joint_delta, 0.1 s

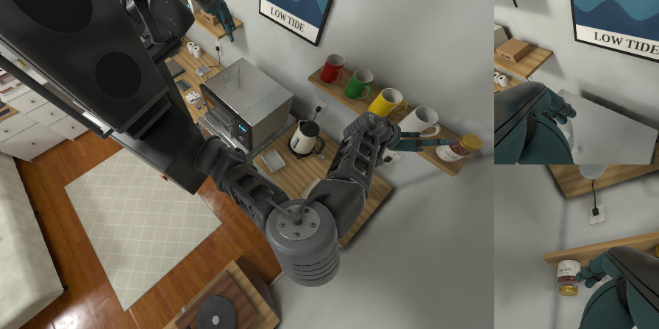R joints 32 136 -41 123 46 -48 -57, 386 -709 1543, 35 -91 22, 47 -3 -88, 96, tips 15 -12 123, 24 105 124, 6 106 125, -10 40 66. L joints 112 32 -72 104 -95 103 -66, 490 47 1567, 5 -44 -90, -81 -54 22, 96, tips 15 12 123, 21 -106 124, 4 -106 125, -13 -107 122. Torso joints 701. Base. Camera -103 -424 2000, 32 24 -92, 54 -84 -3

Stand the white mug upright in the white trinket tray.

R462508480486441549333500t500500500i500500500m500500500r500500500 B500500500
